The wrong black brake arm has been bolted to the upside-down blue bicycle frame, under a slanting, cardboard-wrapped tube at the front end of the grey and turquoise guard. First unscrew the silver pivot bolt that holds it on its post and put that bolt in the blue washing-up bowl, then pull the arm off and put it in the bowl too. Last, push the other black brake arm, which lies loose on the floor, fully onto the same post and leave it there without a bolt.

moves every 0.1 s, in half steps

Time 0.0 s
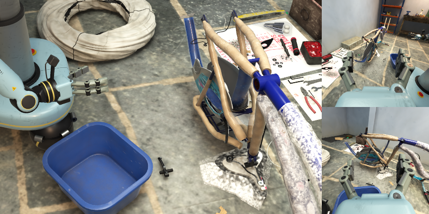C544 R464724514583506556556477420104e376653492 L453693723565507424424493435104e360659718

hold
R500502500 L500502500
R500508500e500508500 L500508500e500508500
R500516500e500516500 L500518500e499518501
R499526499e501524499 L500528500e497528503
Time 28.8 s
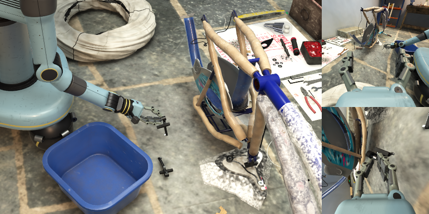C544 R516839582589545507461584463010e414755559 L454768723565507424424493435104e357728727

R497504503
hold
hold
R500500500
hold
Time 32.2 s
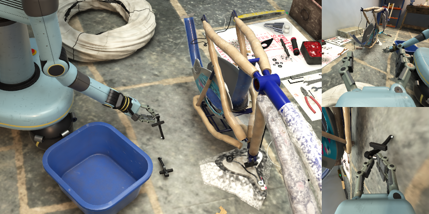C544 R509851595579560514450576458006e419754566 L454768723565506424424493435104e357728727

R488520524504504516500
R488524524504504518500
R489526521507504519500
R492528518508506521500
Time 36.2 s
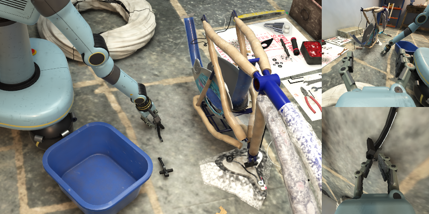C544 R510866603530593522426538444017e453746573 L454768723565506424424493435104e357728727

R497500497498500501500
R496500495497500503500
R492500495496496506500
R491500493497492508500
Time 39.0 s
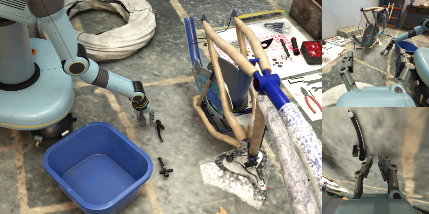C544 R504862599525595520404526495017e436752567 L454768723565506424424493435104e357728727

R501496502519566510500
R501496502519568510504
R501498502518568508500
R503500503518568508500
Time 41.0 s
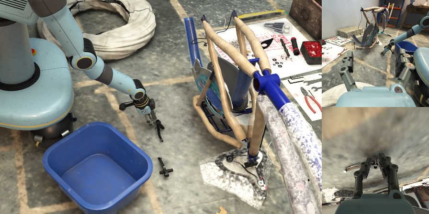C544 R508864601532594513498487599021e442750571 L454768723565506424424493435104e357728727

R499504503485474501500
R498506501485474501500
R501504502485476501500
R498504501488480502500
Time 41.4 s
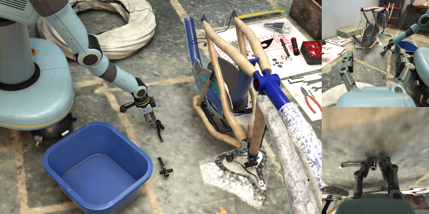C544 R508865601530595509480497598021e447748574 L454768723565506424424493435104e357728727

R501504502493486503500
R500502500496492501500
hold
hold
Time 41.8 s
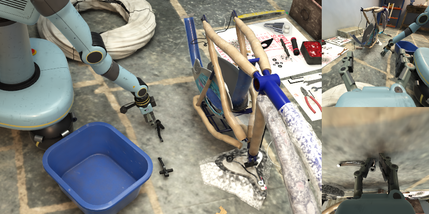C544 R508866601528596508473500596021e451746576 L454768723565506424424493435104e357728727

hold
hold
R502500499
R501500497500500500493
hold
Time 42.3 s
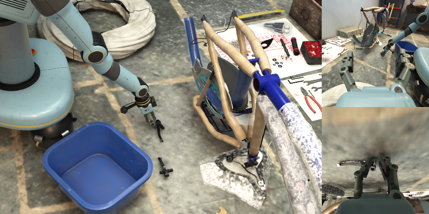C544 R509866601528596508473500596016e452746576 L454768723565506424424493435104e357728727

R497500499
hold
R500498500500500500486
hold
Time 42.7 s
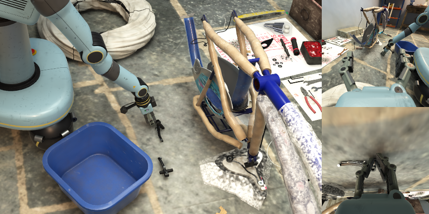C544 R508866601528596507473500596008e451746576 L454768723565506424424493435104e357728727

R500500500
hold
hold
hold
hold
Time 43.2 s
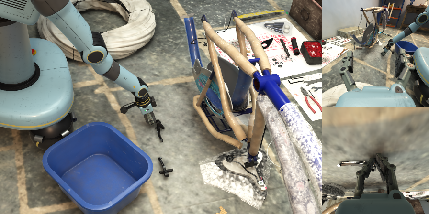C544 R508866601528596507473500596005e451746576 L454768723565506424424493435104e357728727

R500496500
R497490499
R495484498
R492478497
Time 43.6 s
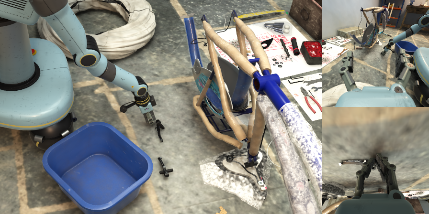C544 R508864601528596507473500596005e445749574 L454768723565506424424493435104e357728727

R492476497
R490476495
R494484496
R497492497
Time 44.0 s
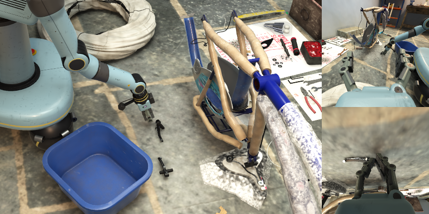C544 R506860600528596508473500596005e436752571 L454768723565506424424493435104e357728727

hold
hold
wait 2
R498468494500500496500
R496432484501500491500
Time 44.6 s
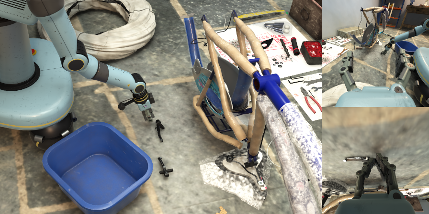C544 R506858600529595508473500596005e433753571 L454769723565506424424493435104e357728727

R492404469500500483500
R490394457499500475500
R479398439495498474500
R468408427490494478500
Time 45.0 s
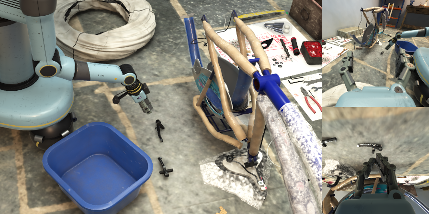C544 R504839593540591508473504596005e410754563 L454768723565506424424493435104e357729727

R459424413484492485500
R451434405481490488500
R445446399476488494500
R438456397474486499500
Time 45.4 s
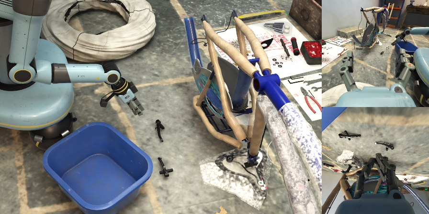C544 R493823573549587500467519592005e392751551 L454768723565506424424493435104e357729727

R433470397470484505500
R427484397467482510500
R422494397467480515500
R418502396466480517500
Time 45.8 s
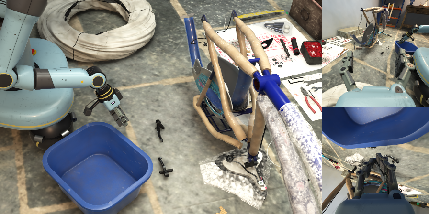C544 R481818555545588489456533583005e381744534 L454768723565506424424493435104e357728727

R419504398467480519500
R420508402467480521500
R433524414474484521500
R452548430479488517500
